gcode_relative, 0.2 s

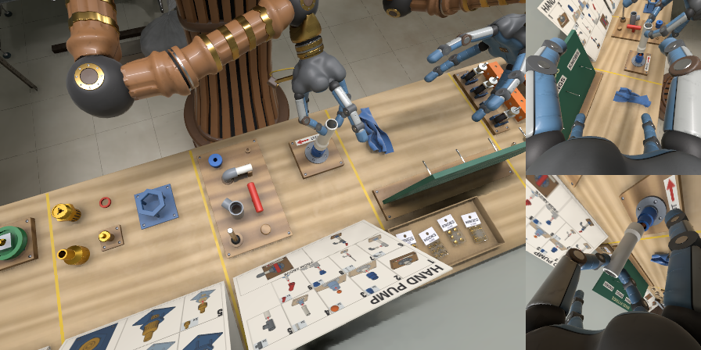R 532 240 202, 62 30 -72, -44 90 -1, 24, tips 0 -21 177, 117 0 177, 0 23 178, -116 0 177. L 501 540 280, 44 -68 -59, -43 -73 53, 195, tips 0 110 179, 110 0 179, 0 -110 179, -110 0 179. Camera 855 15 816, -32 6 -95, 11 99 3

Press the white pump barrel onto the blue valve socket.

T1 G91 G1 X-5.9 Y5.0 Z-5.9 A0.0 B-0.1 C0.4 S9.5
